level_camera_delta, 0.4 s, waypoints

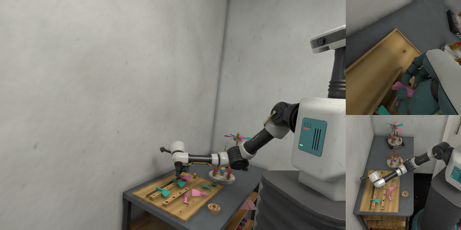R 84 502 1154, 0 100 0, 41 0 91, 0, tips 18 35 106, 19 56 108, 6 44 65, -10 41 58, -22 41 53. Base. Camera 545, 1 12 99, 100 -9 0

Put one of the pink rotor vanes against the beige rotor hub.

R500487500500500500500t500503498i501496498m500501500r500501499l500500500 B500500500
